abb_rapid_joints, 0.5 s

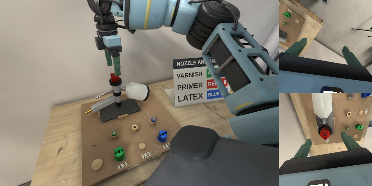R joints 154 41 -108 79 -67 98 143, 568 -291 262, 0 0 -100, -96 29 0, 90. L joints 167 37 -86 95 -48 115 -111, 390 185 419, 0 0 -100, 0 100 0, 110. Torso joints 344. Base. Head -46 38. Camera 196 -62 458, 56 -57 -61, -71 -70 0
T_ROB_R: MoveAbsJ [154.1,40.7,-108.5,79.1,-66.7,98.2,142.9], vmax, fine, tool0;
T_ROB_R: g_MoveTo 90.5;
T_ROB_L: MoveAbsJ [166.8,37.2,-86.2,95.1,-48.0,115.0,-111.1], vmax, fine, tool0;
T_ROB_L: g_MoveTo 110.0;
Set_torso [344.2];
Set_base [0.0,0.0,0.0];
Set_head [-45.5,37.5];

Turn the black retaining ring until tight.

T_ROB_R: MoveAbsJ [160.1,40.1,-104.3,80.0,-62.8,106.0,130.4], vmax, fine, tool0;
T_ROB_R: g_MoveTo 110.0;
Set_base [-0.1,-0.1,0.0];
